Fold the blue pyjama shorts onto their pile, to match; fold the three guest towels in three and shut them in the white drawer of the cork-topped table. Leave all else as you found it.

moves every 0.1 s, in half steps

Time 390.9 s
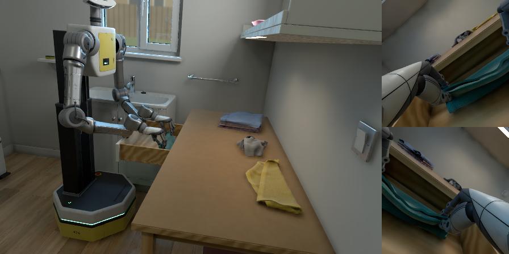C519 R474663608546589494588454488001t516537635i525555636m502554636r488550631e360613561 L481663660546589493412546512002t516462635i525444636m508443637r489449632e378619731

R498498501500500500500t504536483 L498498501500500500500t505461482
Rt504536483 Lt505461482
R503494501499500498500t504536483 L500496500499500498500t505461482
Rt504536483 L500496500t505461482
R500496500t504536483 Lt505461482
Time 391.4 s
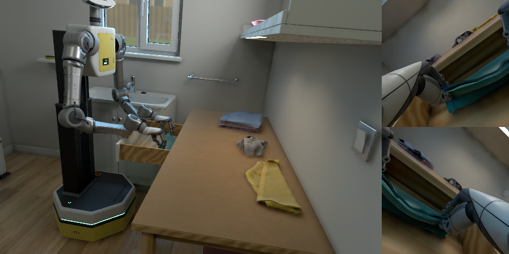C519 R474663607546588494588453487001t516537635i525555636m502554636r488550631e360613561 L481662660547588493413547511002t516462635i525444636m508443637r489449632e377619731

Rt504536483 L503500501t505461482
Rt504536483 L500492500500500500500t505461482
Rt504536483 L500484500t505461482
Rt504536483 L500480500t505461482
Rt504536483 L498486501t505461482
